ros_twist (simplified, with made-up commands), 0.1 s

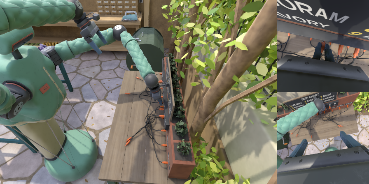R 554 35 1381, 50 0 -87, 1 -100 0, 110. L 908 45 961, 37 1 -93, 1 -100 -1, 13. Base. Camera 817 -718 1761, -7 73 -68, 100 8 -1

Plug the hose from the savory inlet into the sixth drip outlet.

right_twist: {linear: {x: 0.001, y: -0.004, z: 0.000}, angular: {x: 0.00, y: 0.00, z: 0.00}}
right_gripper: {position: 0.110}
left_twist: {linear: {x: 0.000, y: 0.000, z: 0.000}, angular: {x: 0.00, y: 0.00, z: 0.00}}
left_gripper: {position: 0.000}
cmd_vel: {linear: {x: 0.000, y: 0.000}, angular: {z: 0.00}}
